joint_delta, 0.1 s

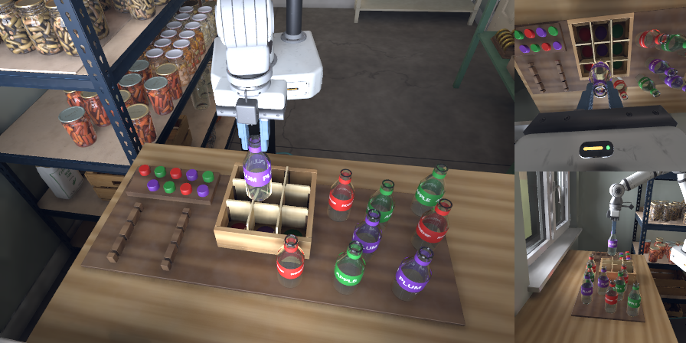R joints 0 25 95 0 60 12, 602 2 287, 0 0 -100, 22 98 0, 24. Torso joints 536. Camera 1067 11 702, -69 -1 -73, 4 100 -5

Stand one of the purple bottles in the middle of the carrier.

R482474562502467517476
